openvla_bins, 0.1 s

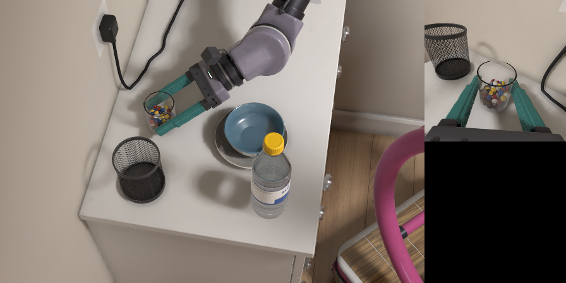R -104 -47 1247, -84 52 13, -40 -77 49, 53. Camera 1933, -4 -52 -86

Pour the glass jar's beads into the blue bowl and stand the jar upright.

129 124 121 130 131 126 138
